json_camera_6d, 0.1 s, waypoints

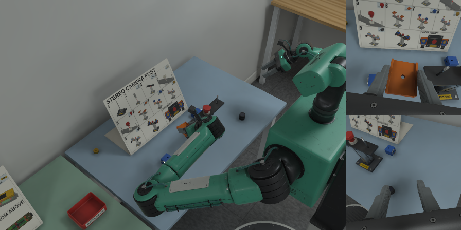R 444 -211 1866, -74 44 51, 6 -71 70, 48. L 55 53 1665, -49 2 87, 77 -46 44, 48. Base. Camera 1444, 0 -70 -71
{"right": {"position": [0.444, -0.211, 1.866], "rotation": [-0.670, -0.547, -0.502, 0.061, -0.714, 0.697], "gripper": 0.048}, "left": {"position": [0.055, 0.053, 1.665], "rotation": [-0.411, -0.889, -0.203, 0.772, -0.458, 0.441], "gripper": 0.048}, "base": [0.000, 0.000, 0.000]}

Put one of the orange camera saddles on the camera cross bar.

{"right": {"position": [0.444, -0.211, 1.867], "rotation": [-0.669, -0.548, -0.502, 0.061, -0.714, 0.698], "gripper": 0.048}, "left": {"position": [0.111, 0.020, 1.679], "rotation": [-0.461, -0.857, -0.230, 0.701, -0.511, 0.498], "gripper": 0.038}, "base": [0.000, 0.000, 0.000]}
